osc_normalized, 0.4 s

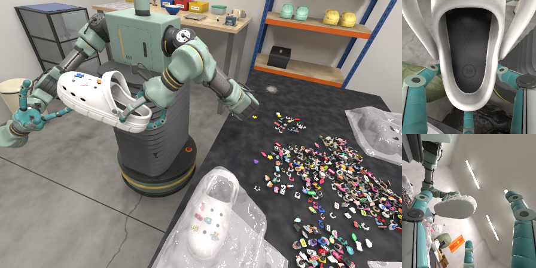R 496 -89 196, -33 70 64, 79 -17 59, 142, tips 0 -82 147, 71 41 147, -71 41 147. L 445 242 226, 24 -61 -76, -73 -62 27, 88, tips 0 56 146, 48 -28 148, -38 -23 146. Camera 847 579 583, -73 -24 -64, -36 93 7

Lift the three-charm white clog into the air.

[-0.019, 0.151, -0.014, 0.338, 0.212, -0.029, -1.00, 0.000, 0.000, 0.000, 0.000, 0.000, 0.000, 0.000, 0.000, 0.000, 0.105, -0.323, -0.174, -0.048, -0.080, -0.203, -0.03, 0.000, 0.000, 0.000, 0.000, 0.000, 0.000, 0.000, 0.000, 0.000]
